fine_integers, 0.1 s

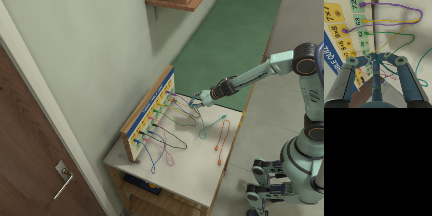R 571 56 178, 70 10 -70, -64 52 -57, 10, tips 0 -15 147, 11 2 145, -12 1 144. Base. Camera 259 963 1198, 33 -59 -73, -90 -43 -6
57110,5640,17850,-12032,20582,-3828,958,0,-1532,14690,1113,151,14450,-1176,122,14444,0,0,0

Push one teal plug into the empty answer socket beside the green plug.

60717,5862,16094,-13270,18884,-3832,0,0,-1546,14665,-380,-31,13666,425,-53,13655,24,1,-3
